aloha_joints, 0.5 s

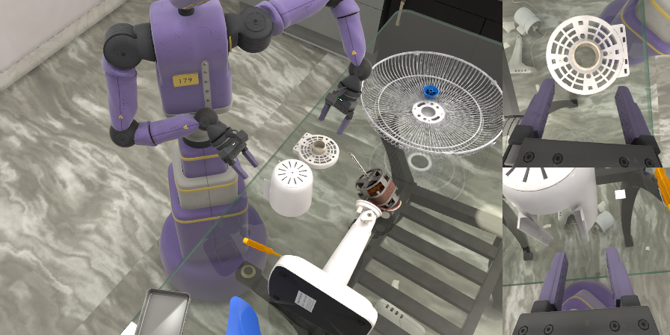R joints 21 16 -80 119 -13 -67 -138, 235 112 96, 54 54 -65, 71 -71 0, 39. L joints 67 117 -118 104 -40 41 -116, 120 376 100, 25 -43 -87, -87 -50 0, 62. Torso joints 382. Camera 1139 -38 1259, -61 11 -78, 18 98 -1
[1.177, 2.045, -2.054, 1.812, -0.704, 0.710, -2.020, 0.91, 0.359, 0.280, -1.391, 2.083, -0.225, -1.172, -2.403, 0.57, 0.382]

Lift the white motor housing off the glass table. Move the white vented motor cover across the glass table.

[1.302, 1.814, -2.356, 1.758, -0.537, 0.461, -2.149, 0.80, 0.400, 0.177, -1.382, 1.824, -0.210, -1.024, -2.376, 0.34, 0.382]
